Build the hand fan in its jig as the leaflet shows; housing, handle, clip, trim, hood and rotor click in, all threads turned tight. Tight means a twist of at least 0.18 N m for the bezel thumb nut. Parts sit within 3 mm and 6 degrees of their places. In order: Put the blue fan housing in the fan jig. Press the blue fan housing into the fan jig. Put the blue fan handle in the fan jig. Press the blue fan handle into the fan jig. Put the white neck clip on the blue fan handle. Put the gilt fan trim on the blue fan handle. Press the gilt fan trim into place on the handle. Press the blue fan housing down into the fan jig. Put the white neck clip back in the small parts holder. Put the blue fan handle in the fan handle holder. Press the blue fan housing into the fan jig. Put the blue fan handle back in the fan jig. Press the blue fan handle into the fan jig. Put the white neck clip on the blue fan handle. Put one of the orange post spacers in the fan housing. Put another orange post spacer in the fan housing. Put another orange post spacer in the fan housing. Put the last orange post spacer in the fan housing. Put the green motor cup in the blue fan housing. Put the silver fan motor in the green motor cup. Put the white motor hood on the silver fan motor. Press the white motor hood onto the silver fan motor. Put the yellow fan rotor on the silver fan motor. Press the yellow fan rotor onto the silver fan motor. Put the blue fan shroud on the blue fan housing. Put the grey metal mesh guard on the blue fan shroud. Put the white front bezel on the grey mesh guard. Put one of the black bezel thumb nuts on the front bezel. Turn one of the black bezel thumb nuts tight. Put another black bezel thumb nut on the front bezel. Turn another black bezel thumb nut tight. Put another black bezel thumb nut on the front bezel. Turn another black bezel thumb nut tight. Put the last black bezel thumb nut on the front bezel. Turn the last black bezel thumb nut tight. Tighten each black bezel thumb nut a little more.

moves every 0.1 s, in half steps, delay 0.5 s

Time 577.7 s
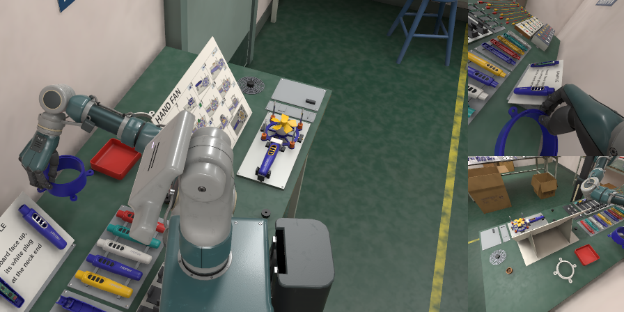C546 R395762478499600501453500412000t516539624i524553625m506553625r490541558l479540552e478731475

R510408456498494499500e486452513
R507426464500496500500e487460510
R507446473500496500500e491470507
R505466483
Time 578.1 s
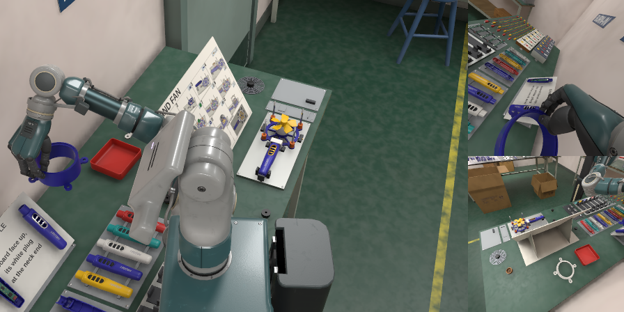C546 R397741468499600501458500409000t516539623i523554625m506553625r490542556l478541551e478723479

R504480491
R502492494
hold
Rt505544471
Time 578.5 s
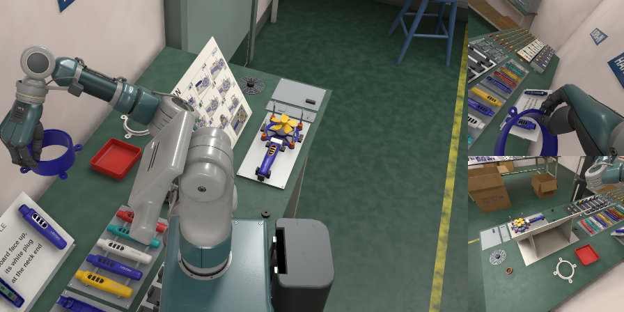C546 R398723460500600501462501408000t516539624i523553625m506553625r490543556l478542551e475712483

hold
B499499500
B496496498
B491490495
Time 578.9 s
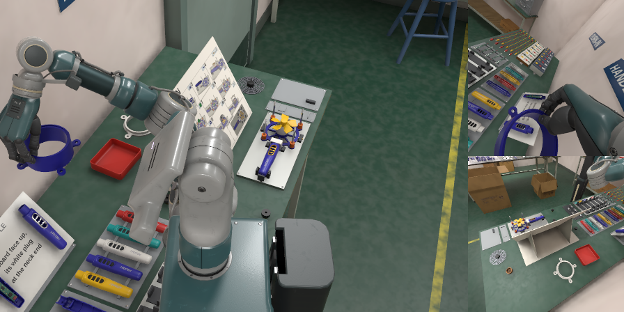C546 R399718458500600500463500407000t516539624i523553625m506553625r490543556l478542551e474710483

B486485492
B481480490
B477475488
Rt502539477i495480490m498481489 B474471486
Rt500533483i496484492m498485491 B470467484
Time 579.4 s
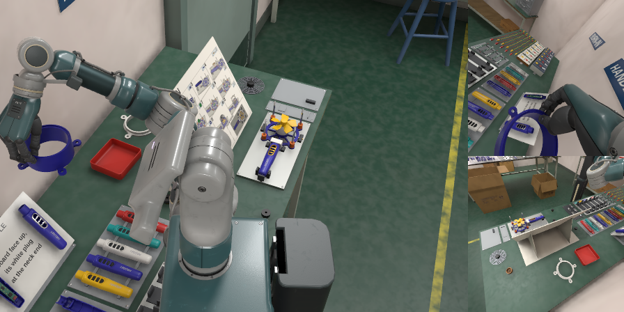C546 R400718458500600500463500407000t516539624i523553625m506553625r490543556l478542551e475710484

Rt501535481i496483492m498484490 B466464482
Rt503539477i496480490m498481488 B463460480
Rt504543473i499476487m497480487 B460458479
Rt504544471i498475486m498479487 B458455477
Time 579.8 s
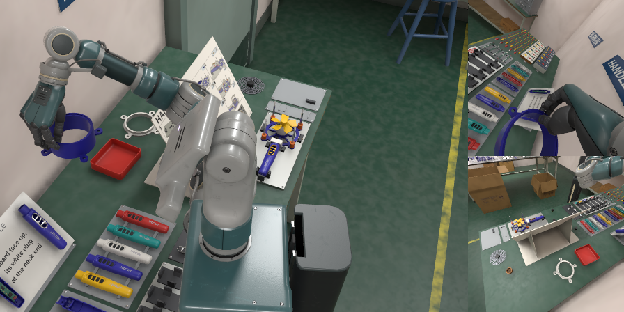C546 R412718471500600500460500408000t516539624i523553625m506553625r490543556l478542551e486710492

Ri495477487m498479486 B456453477
Ri495478488 B455452476
Rt502539477i496482491m498481489 B453451475
Rt500533483i497485493m499485491 B453450475
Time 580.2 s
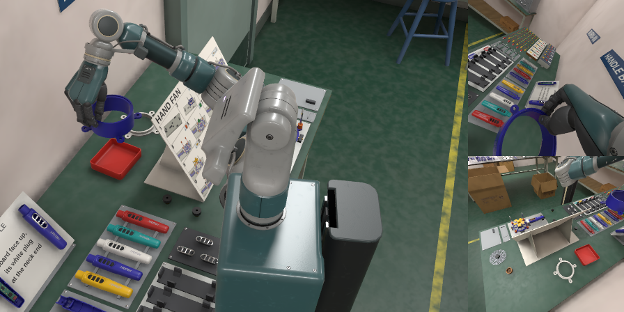C546 R432718490500600500455500411000t516539624i522554625m506552624r490543556l478542551e506710507

B453450475
Rt501537479i496482491m499482489 B454451475
Rt503541475i494482491m500480488 B454452476
Rt505545471i493481490m500478486 B456453477
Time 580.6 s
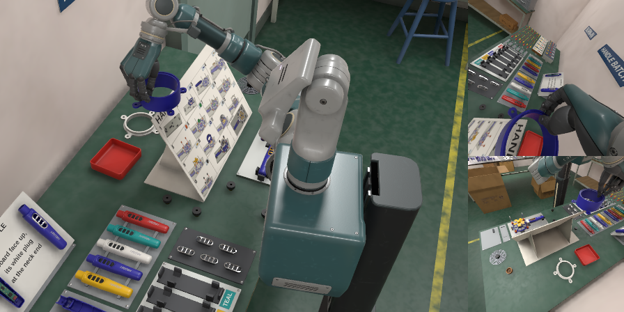C546 R460718514500600500449500414000t516539624i523553625m506553625r490543556l478542551e535710526

Rt505545470i492483491m499477485 B458455478
Ri493482490 B461458478
Ri494481489 B463461480
B467464482
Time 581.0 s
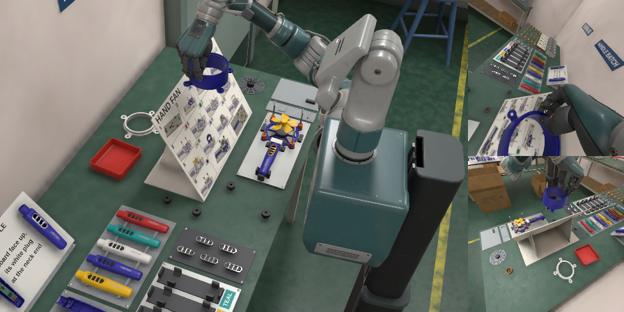C546 R492718537500600500443500418000t515539624i526552624m505553625r490543556l478542551e567710543

B470468485
Rt506544471i495479488 B474472486
B478477488
B483481490
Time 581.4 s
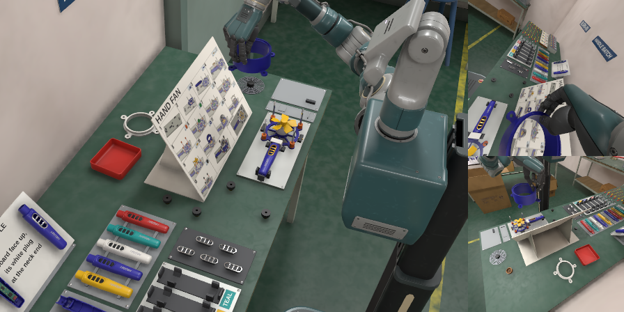C546 R521718556500600500438500422000t514539623i525552624m506554625r490543556l478542551e597711557

B487486493
B492491496
hold
hold
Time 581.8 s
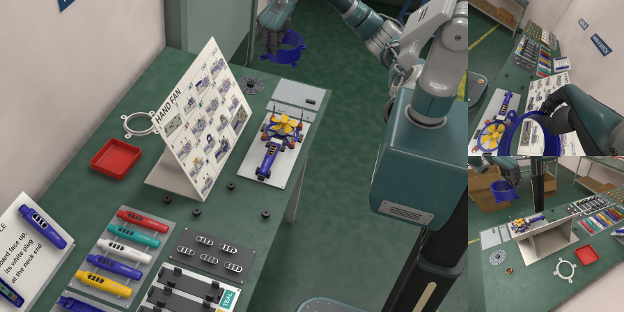C546 R542718567500600500434500425000t514539623i523553624m506554625r490543556l478542551e619711566

hold
hold
hold
hold
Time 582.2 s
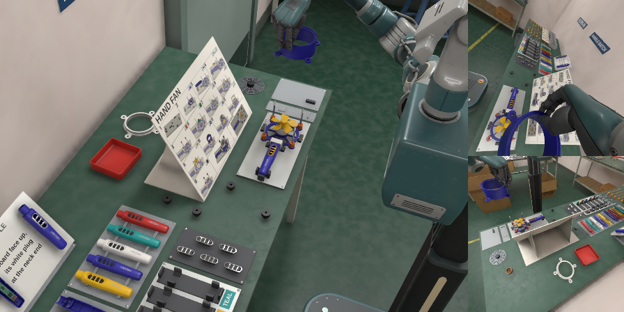C546 R551718572500600500433500426000t514539623i524552624m506554625r490543556l478542551e630711569

hold
hold
R500526489
R499556482500498500500i495479489m498476484
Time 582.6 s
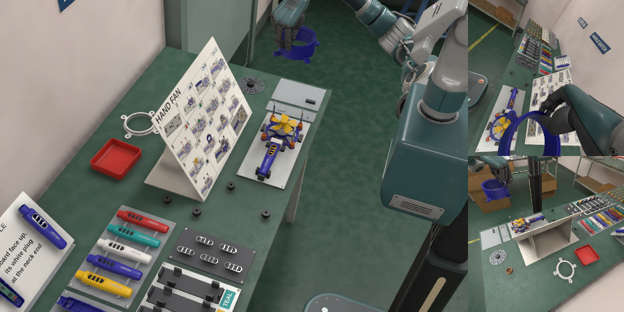C546 R550718571500600500433500426000t514539623i524552624m506554625r490543556l478542551e630711569

R498584473500496500500
R497598471500494500500
R496606468500494500500
R496604468500494500500
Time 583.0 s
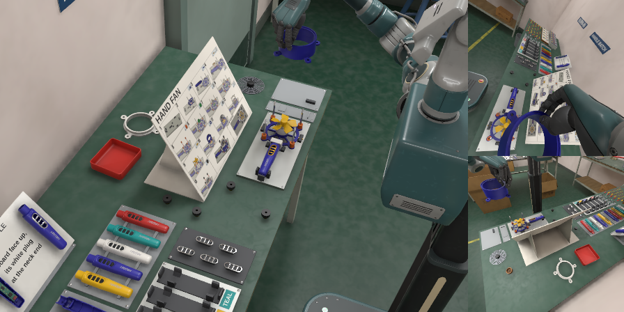C546 R551718571500600500433500426000t514539623i524552624m506554625r490543556l478542551e630710569

R496604468502496501500
R498600469502496501500
R498584473
R498562480500496500500
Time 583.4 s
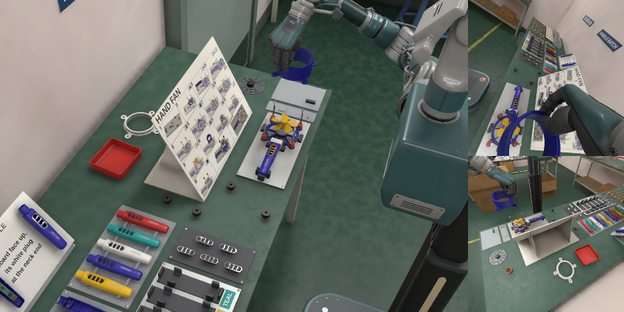C546 R550737567500600500435500424000t514539623i523553625m506553625r490543556l478542551e635716567

R499540487
R499524491
R500510494
hold
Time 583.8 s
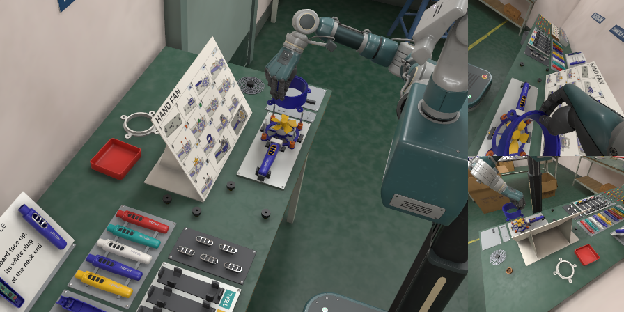C546 R549758561500600500438500422000t514539623i523553625m506553625r490543556l478542551e638724563

hold
hold
hold
hold
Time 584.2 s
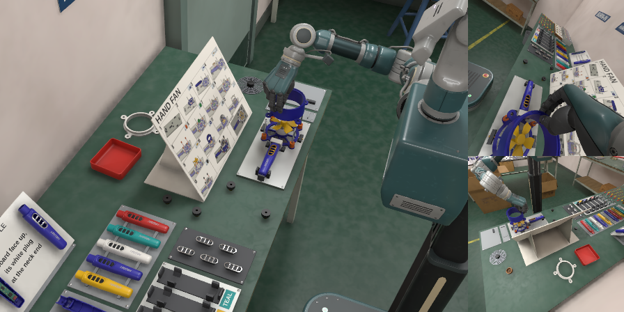C546 R549766558500600500439500421000t514539623i523553625m506553625r490543556l478542551e638729561

hold
R499498497
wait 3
R500504496501502503500
R498508495500504506500t506543472m498476483
R498508495500504506500
R499506497500504506500
hold
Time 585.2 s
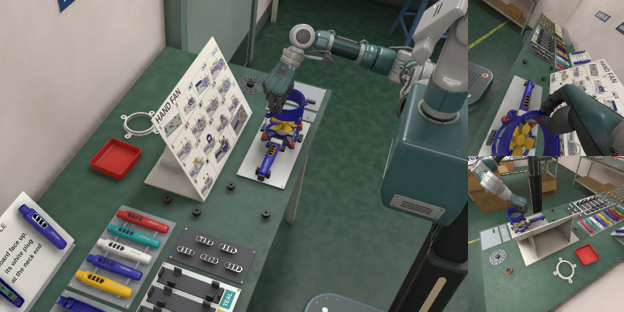C546 R548766558500600500439500421000t514539623i523553625m506553625r490543556l478542551e638729561

R500500496
hold
hold
hold
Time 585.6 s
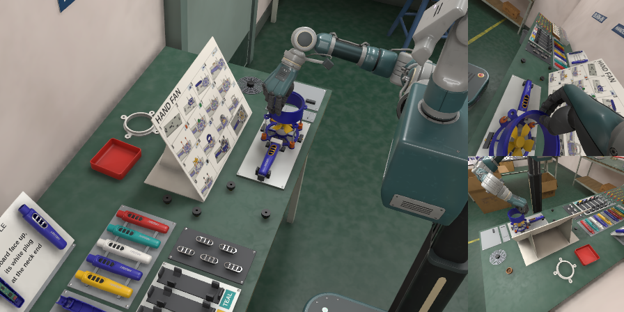C546 R548768558497600500437498422000t515539623i523553625m506553625r490543556l478542551e639730560

R501498498499498497500
R502498496499496497500
R502498496499494497500
hold
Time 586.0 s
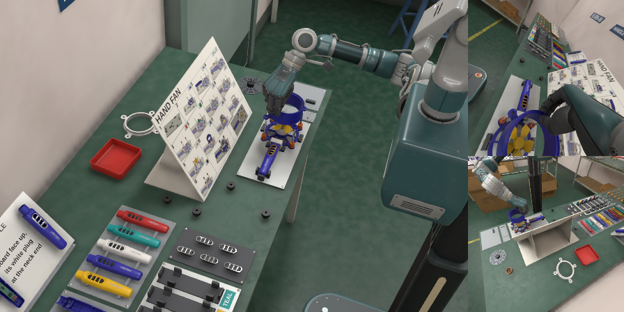C546 R547768558495600500437497423000t515539623i523553625m506553625r490543556l478542551e640731559

R501498498499496497500
hold
hold
R502500496
hold
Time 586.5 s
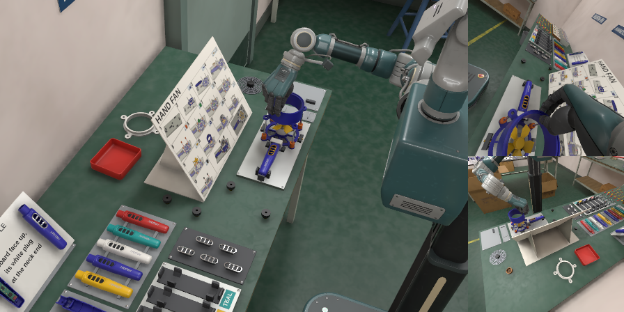C546 R547768558497600499439497421000t515539623i523553625m506553625r490543556l478542551e639731560

hold
hold
R501502498500498500500
R501508498
R501510498
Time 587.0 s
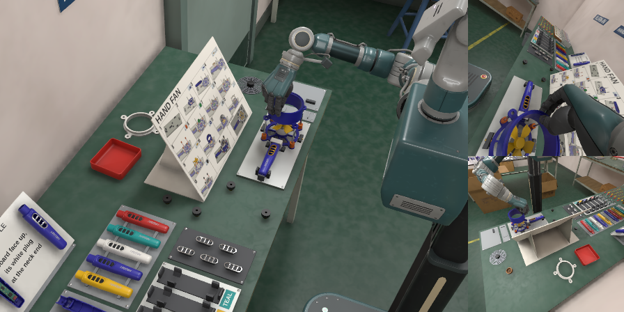C546 R548768558498600498440497420000t515539623i523553625m506553625r490543556l478542551e638731560

R501508498
R502504496
hold
hold
hold
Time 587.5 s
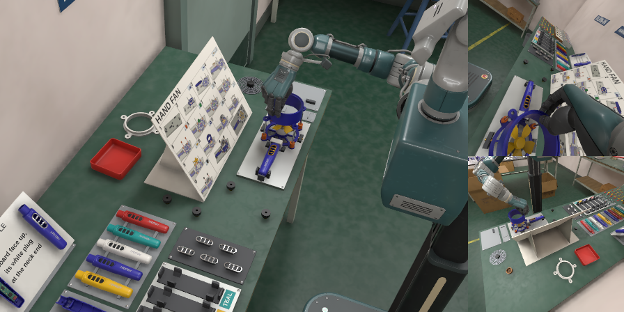C546 R547770558498600498441497420000t515539623i523553625m506553625r490543556l478542551e637731560

hold
R501502498
R501508498
R501512498
R501512498
R501512498
R501510498
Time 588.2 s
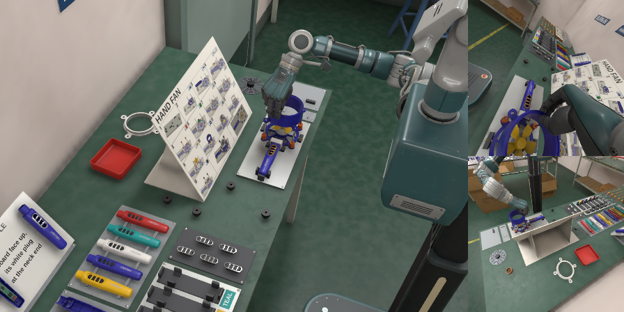C546 R548771558498600498441497420000t515539623i523553625m506553625r490543556l478542551e637732559

R502506496
hold
hold
R501498498
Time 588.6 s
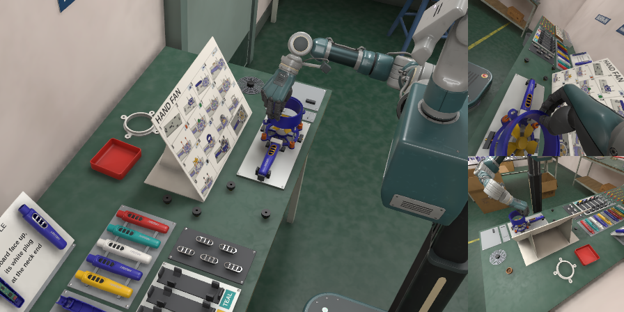C546 R547773558498600498441497420000t515539623i523553625m506553625r490543556l478542551e637732559

hold
hold
hold
R501502498
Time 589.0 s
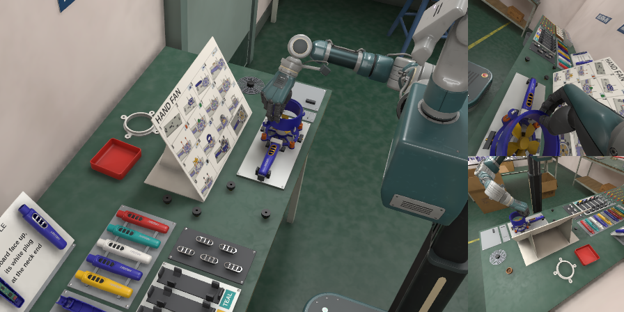C546 R548775558498600498441497420000t515539623i523553625m506553625r490543556l478542551e637733558

R501508498
R502518496
R502526496
R502528496
R501528498
R503524499
R501520498
R502514496t504543472i495478488
